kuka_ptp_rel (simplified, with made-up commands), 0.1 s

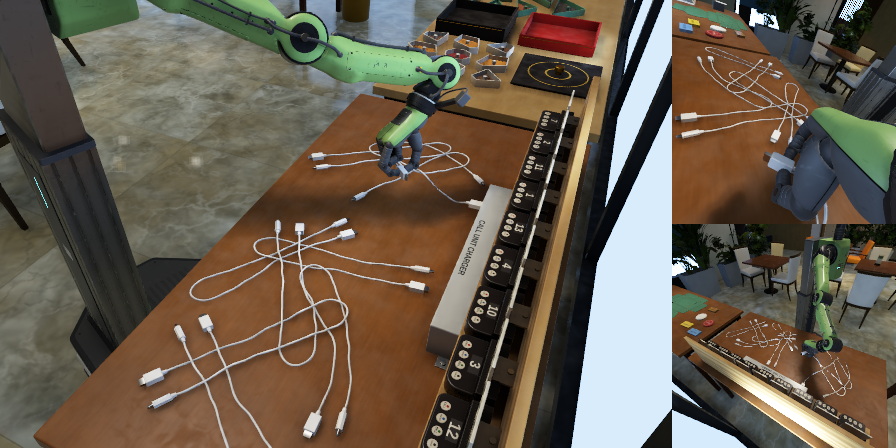R joints 49 39 23 -114 164, 380 -579 896, -11 -22 -97, -95 31 4, 1, tips 18 34 106, 19 56 107, 7 45 63, -10 43 55. Torso joints 760. Base. Camera -332 -1143 1536, 52 55 -65, 73 -68 1

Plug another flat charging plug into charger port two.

PTP_REL {A1 -0.11, A2 0.08, A3 0.45, A4 -0.41, A5 -0.08}
GRIP(0.4)
SET_torso({t1 10.0})
